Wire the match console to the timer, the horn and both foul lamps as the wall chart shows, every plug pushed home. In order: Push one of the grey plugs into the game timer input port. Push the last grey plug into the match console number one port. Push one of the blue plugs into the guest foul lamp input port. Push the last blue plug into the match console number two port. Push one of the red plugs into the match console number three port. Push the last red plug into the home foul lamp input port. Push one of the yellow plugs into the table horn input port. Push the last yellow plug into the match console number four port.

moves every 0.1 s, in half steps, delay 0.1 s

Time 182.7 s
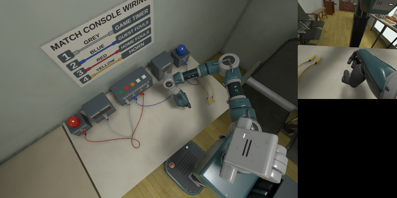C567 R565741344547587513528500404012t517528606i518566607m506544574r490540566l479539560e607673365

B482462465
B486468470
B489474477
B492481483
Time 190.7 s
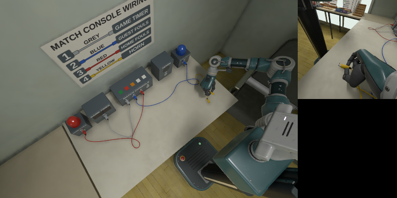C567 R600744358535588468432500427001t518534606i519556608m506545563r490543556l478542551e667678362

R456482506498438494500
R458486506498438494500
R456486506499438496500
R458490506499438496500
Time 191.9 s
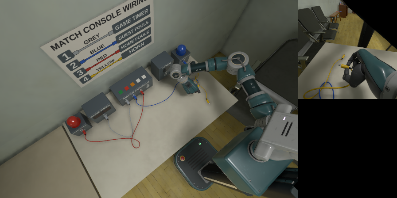C567 R575739366543585528557499418001t518534606i519556608m506545564r490543556l478542552e611673366

R463502508497438503500
R463504508497438503500
R463506508497438503500e439412470
R463508508494440502500
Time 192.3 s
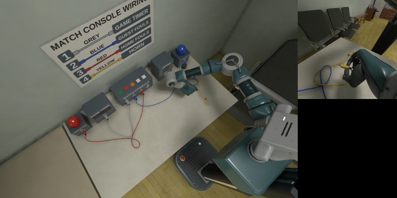C567 R567739368528587541583499445001t518534606i519556608m506545564r490543556l478542552e605672365

R464502512494440502500i501495497
R465516509490440501500t501505498i501494497m500500499l501500500
R465516514492438501500t501504498i501496497
R463520510492438501500i501495497
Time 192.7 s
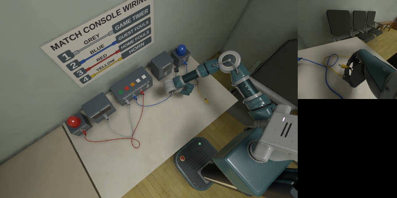C567 R559742371509589545599498484001t518534606i519556608m506545564r490543556l478542552e597660360

R463520510491438499500t500506497
R464522512491442499500t500507497i501494497e503510503
R463524515491444499500t500504498i501496498l500500499
R461524523492452501500t501505498i501495498
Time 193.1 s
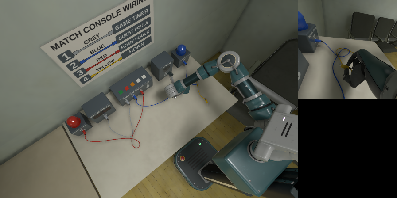C567 R551746373491592539596498527001t518534606i519556607m506545563r490543556l478542551e597660360

R459522535496466499500t501506497i501494497
R460520539498480501500t501507497
R467516534t501508496i502492496
R480510523t501509495i502492495e494524500
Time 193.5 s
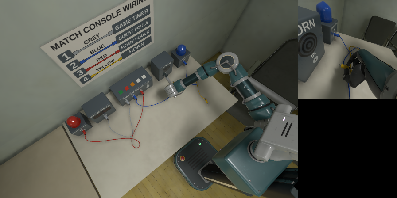C567 R543751380483593532586499550001t518534606i519556608m506545563r490543556l478542551e596663360

R491502509500500500500t500508496i501492496
Rt500505498i500495497
Rt500504498i500496498
Rl500500501
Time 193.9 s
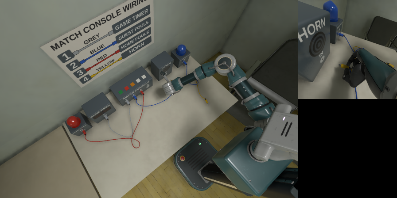C567 R540752383482593531586499551001t518534606i519556608m506545563r490543556l478542551e595666360

hold
Rm500500501
R500500500i501495497r500500501
R493498511t501507496i502493496
R482498523500498500500t501508496e496518499
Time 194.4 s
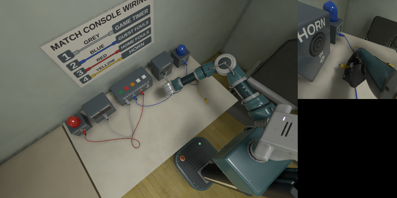C567 R540752383482593531586499551001t518534606i519556608m506545563r490543556l478542551e595666360

R475496534i501492496m500500499r500500499e498528501
R473498539500496500500l501500499e496530499
R476496535e491524497
R480496523e491520497
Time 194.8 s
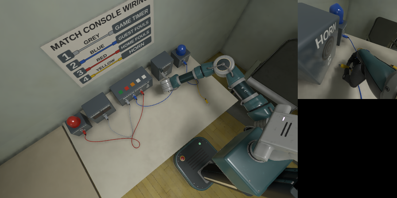C567 R536752390482593531585499553001t518534606i519556608m506545563r490543556l478542551e595670360

R489498512
hold
hold
hold
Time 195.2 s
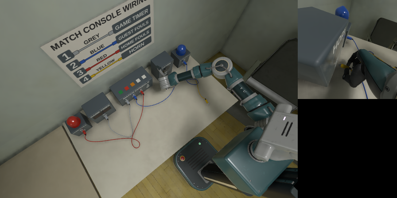C567 R533752393482593531585499553001t518534606i519556608m507545563r490543556l478542551e594672359

hold
R498498501502496499500
R497498503502492499500
R493498504
R494500506
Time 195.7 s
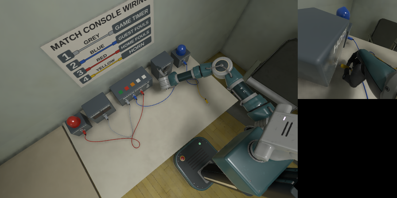C567 R533752394481593531583499556001t518534606i519556608m507545563r490543556l478542551e594672360

R492500507
R492498507
hold
R496498501t501509496i502491495
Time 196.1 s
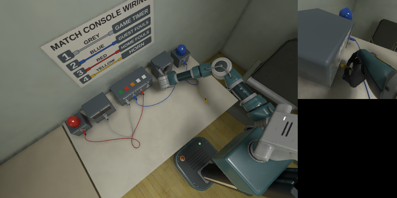C567 R531752396481593531583499556001t518534606i519556608m507545563r490543556l478542551e593672359

Rt501511495i502490494
Rt501512494i502488493
Rt502514493i503487492
R496498499t502516491i503484489
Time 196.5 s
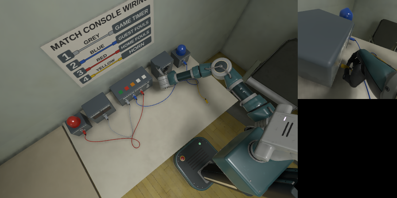C567 R531752396481593531583499556001t518535606i520556608m506545563r490543556l478542551e593673359

R492498501t502517490i502483488
R491498505t502515492i503485490
R492498507t503517491i504484489
R490496508
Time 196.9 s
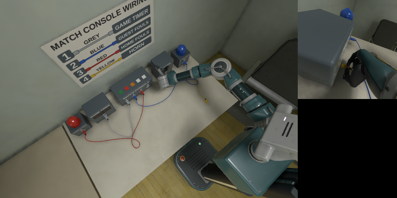C567 R531752396481593531583499556000t517535606i519556608m507545563r490543556l478542551e592673358

R489496510
R489496510
hold
hold
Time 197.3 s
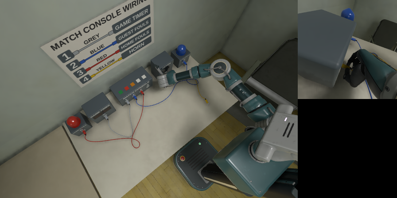C567 R530752397481593530583499556000t516536606i518556608m507545563r490543556l478542551e591674358

hold
R500496500t503512494i503487492
R505498496t501504498i501495497e513508506
R504496494t500499500i500501500e517510507
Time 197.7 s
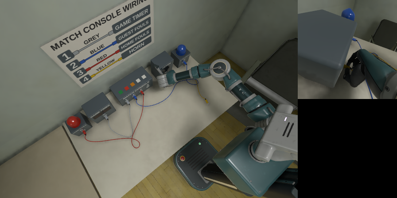C567 R530752397481593531583499556000t516536606i518556608m507545563r490543556l478542551e591673358

R504494494t500499500e508514506
R504490492t500498500i500502500
R505482490t500500499i500499500
R506468487t500497500i500503500
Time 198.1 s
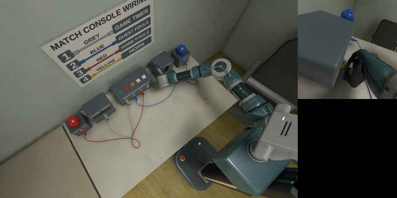C567 R530751397481593531583499556002t517534606i518558609m506545563r490543556l478542551e593675359

R511456484500506500500t500494500i499508499m500499505r500500503l500498504
R522454478500522500500t500495500m500498507r500499504l500499503
R533460472503540501500m500498507r500498507l501498505
R537474473503554501500m500500506r500499504l500500503
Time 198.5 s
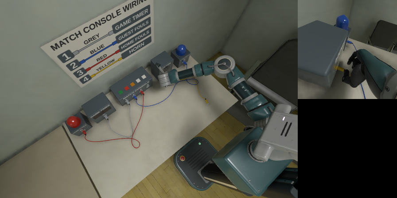C567 R534743393483593532588499548011t517528606i517565608m506543569r490542559l478540554e596670360

R540484474503562501500t501500501m500501504r500501503l500500503
R540492476502564499500m500501503r500500502l500500502
R540494476504564499500
R539496477504564499500l500500501
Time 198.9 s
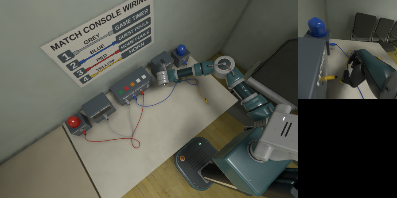C567 R541740389495592538599499514012t517528606i517566608m507543573r490542564l478540557e595671360

R539496477504564499500r500499501l500500501
R539494479504564499500
R541496478504564499500r500499501
R539496479504564499500r500500501
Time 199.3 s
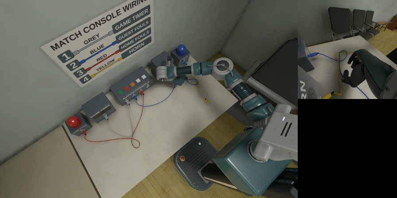C567 R550739385513591538595499470012t517528607i517566608m507543574r490540565l478540559e594675360

R540496480502564499500l501499501
R540496480502566499500
R542496482502566499500
R542498480502564499500
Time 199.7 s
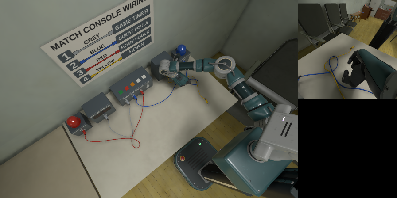C567 R559739381529591530572499431012t517528607i517566608m507543574r490540566l479539560e597673361

R542498482500564500500
R542500482500564500500
R542500482500564500500
R544502479499564498500
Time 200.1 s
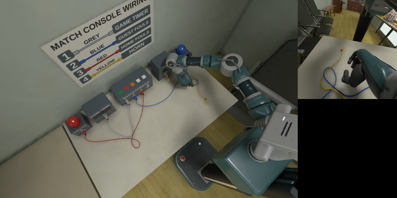C567 R568738378540591515535500406012t517528607i517566608m507543574r490540566l479539560e608674366

R544502481499564498500
R544502481501564497500
R544502481501564497500
R544504481499564496500
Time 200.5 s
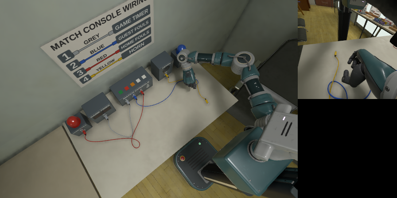C567 R578739373543590494485500401012t517528607i517566608m507543574r490540566l479539560e630675369

R544506481497566497500
R544510481497566497500
R546512480496564495500
R547514482496564495500
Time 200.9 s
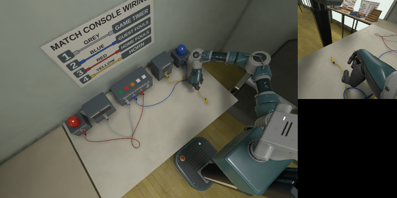C567 R585740369539589476448499415012t517528607i517566608m507543574r490540566l479539560e645676369

R545518483496564495500
R545522483494562496500
R542524482492558494500e573470473
R537520484492550496500e559466476
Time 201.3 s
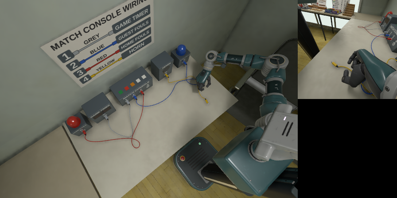C567 R594744366527586457416500445012t517528607i517566608m507543574r490540566l479539560e665677363

R530516488495542497500
R525514487495530497500
R518510492497522497500
R509504495499512498500
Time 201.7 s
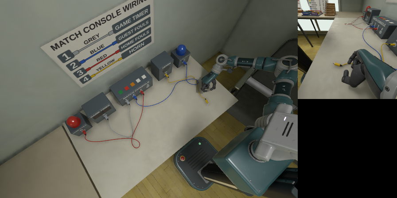C567 R600748363515583447404500473012t517528607i517566608m507543574r490540566l479539560e676673358

hold
hold
hold
R495508485505500503500
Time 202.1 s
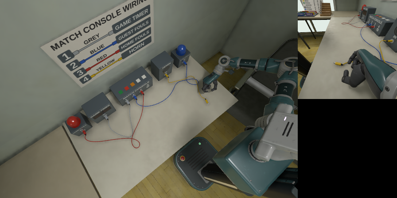C567 R601748362513583445402500478012t517528607i517566608m507543574r490540566l479539560e678674357

R491516472509498503500
R487526454516498503500
R483532449518498504500
R485538450516498505500
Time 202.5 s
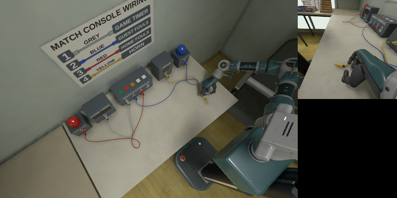C567 R599753355511588453403500477012t517528607i517566608m507543574r490540566l479539560e681674355

R489538461512498504500
R496534474507500502500
R497528486504500501500
R499518492
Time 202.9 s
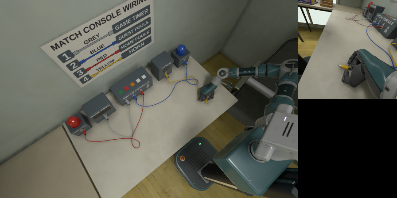C567 R597760350510590458403500476012t517528607i517566608m507543574r490540566l479539560e681676355

hold
hold
R504498494500496500500
R506498494500490500500
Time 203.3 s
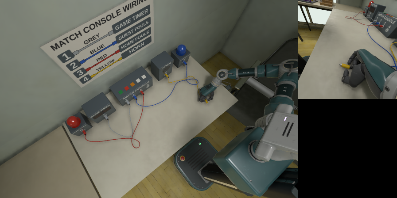C567 R597762350510591459403500476011t518528607i517566608m507543574r490540566l479539560e680676355

R504498494
R501498496500496500500
hold
hold
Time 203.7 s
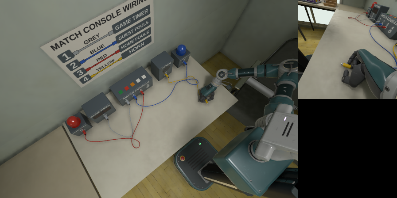C567 R598761349512591459404500471011t518528607i517566608m507543574r490540566l479539560e680676356

hold
R499500498
R499502498
Rt500505500i501495500
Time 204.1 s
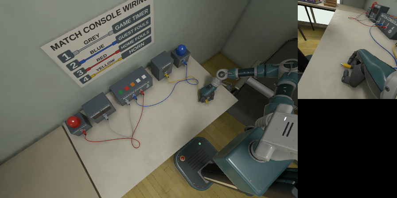C567 R598761349512591459404500471011t518528607i517566608m507543574r490540566l479539560e680676356

R499502498
Ri501495500
Ri500495500
R499504498i500495500
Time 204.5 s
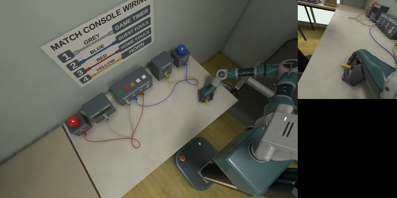C567 R598762350512591459404500471004t518533606i518560608m507543574r490540566l479539560e680676356

Rt499502500i500495500
R501504497t499499500i500499500
Rt499502499i500497499m500500499r500500499l500500499
Rt500505498i501495498m500500497r500500497l500500497
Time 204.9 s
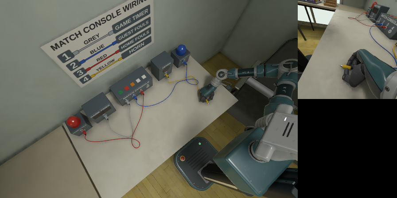C567 R598762350512591459404500471002t518533606i518557608m507543574r490540566l479539560e679676356

R501504497t500506497i501494497l501500497
Rm500500497r500500497
Rt500506498m500500497r500500497l501501497
Rm500500497
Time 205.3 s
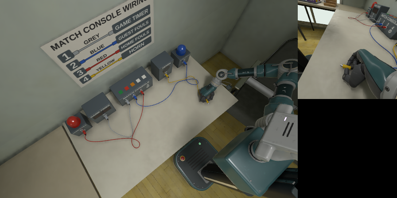C567 R598762350512591459404500471001t518534606i519556607m507544570r490540562l479539556e679677356

Rm500500497r500500497l500500498
Ri501494498m500500497r500500497l500500498
R501500497t500507497m500500497l500500498
R499484496500498500500t500509496i501492496m500500497r499501498l500501498
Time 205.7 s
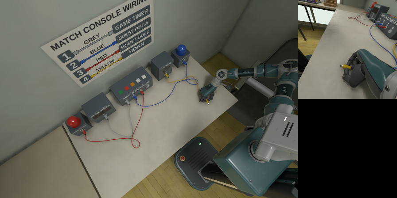C567 R598762350512591459404500471001t518534606i519556607m507544566r491540559l479540553e679676356

R495462497499494498500
R478444497497478499500t500508496i501492496m500501498r500501498l500501499
R460442499497460497500t500505498i501495498r500501499l500501499
R444448497494444496500t500506498i501494498
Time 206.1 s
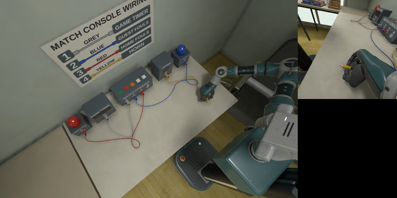C567 R595753349519590461409500458001t518534606i519556607m507545563r490541557l479541551e675674359

R438454497494438496500t500504498i501496498r500502499
R437460496494436496500
R439462495494436496500
R439468495494436496500r499500500e367490525
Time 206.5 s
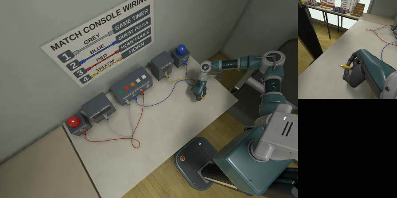C567 R584745350535588468432501427001t518534606i519556608m507545563r490543556l478541551e657673366

R441474494496436495500e361488515
R441482492498436494500
R441486492498436494500
R441488492499436496500m500500501
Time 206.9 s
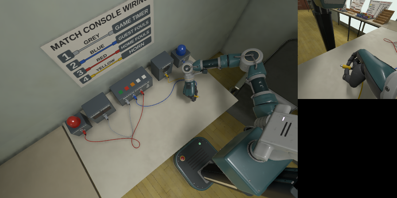C567 R572740349550586487476500403001t518534606i519556608m507545563r490543556l478541551e624671369

R443492494499436496500
R443492494499436498500
R442494492499436498500
R444496491500434500500
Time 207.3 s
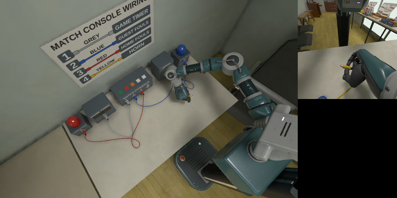C567 R562739350552585507514499401001t518534606i519556608m507545564r490543556l478541551e607672365

R447498492500434500500t501505498i501495498m500500499
R448500494501436502500i501496498
R447500492501436502500i500495498
R447502492499436503500i500496498
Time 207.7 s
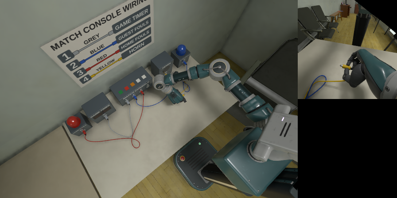C567 R550739349544585529556499417001t518534606i519556608m507545563r490543556l478541551e589672357

R446502495497434503500i500495498e441488454
R448504496496436501500i501496498e451498460
R448506496497436503500i501495498e465510470
R450510496494436502500t500506497i501494497e473518477
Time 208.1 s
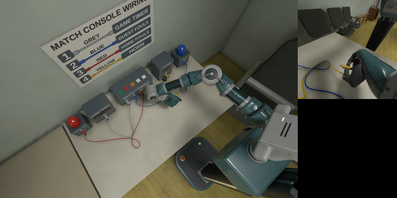C567 R539740349526587543587498450001t518534606i519556608m507545563r490543556l478541551e577671348

R449510498492436503500t500507497
R449514498492436501500t500506497
R449516498492436501500t500505498i501496498
R449522498492434501500t500506497i501495497
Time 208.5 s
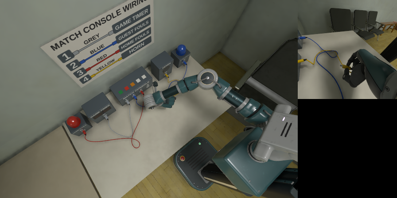C567 R526743349503590544600498498001t518534606i519556608m507545563r490543556l478541551e571672342

R449524500491436499500t500507497i501494497
R450524502491438499500t501508496i501493496
R451524506491442499500t501509495i502492495
R449524519492454501500t501510495i502491495
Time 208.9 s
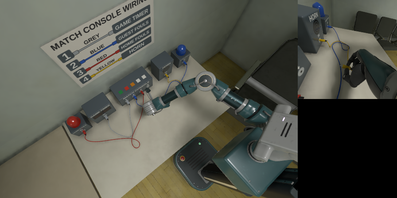C567 R517748350488592537593498536001t518534606i519556608m507545563r490543556l478541551e569671340

R450524534494470500500
R460520539498484501500
R472514530e527632510
R487506517e530630515
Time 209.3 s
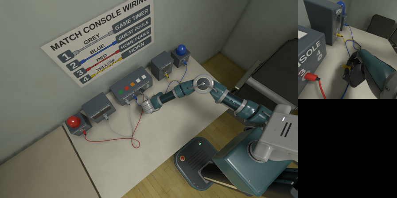C567 R505752355480593531583499555001t518535606i519556608m507545563r490543556l478541551e568678339

Rt501508496i501492496
Rt501509495i501491495
Rt501508496i501492496
Rt500505497i500495497
